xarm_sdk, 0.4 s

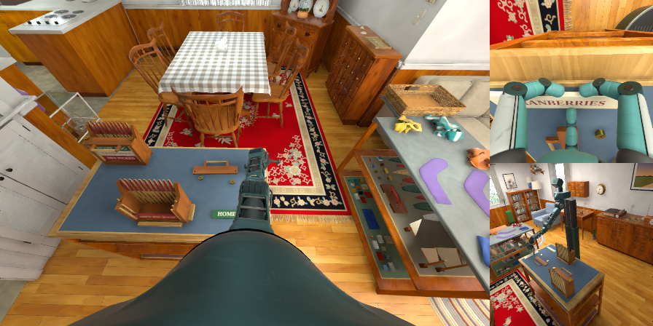R 637 -64 873, 1 9 -100, -85 53 4, 38, tips 0 -21 135, 19 11 135, -34 19 142. Base. Camera 103 0 1693, 59 1 -81, 1 -100 0
arm.set_servo_cartesian([637.0, -64.1, 873.2, 177.8, 5.0, -122.2])
arm.set_gripper_position(219)
arm.move_thumb(0.0, -20.9, 135.3)
arm.move_index(19.1, 11.0, 134.5)
arm.move_middle(-33.7, 19.5, 141.7)
base.move(0.0, 0.0, 0.0)

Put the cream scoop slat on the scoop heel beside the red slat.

arm.set_servo_cartesian([632.2, -50.1, 910.5, 180.0, 3.8, -120.0])
arm.set_gripper_position(122)
arm.move_thumb(0.0, -17.7, 134.1)
arm.move_index(17.1, 10.0, 134.5)
arm.move_middle(-24.4, 14.3, 139.8)
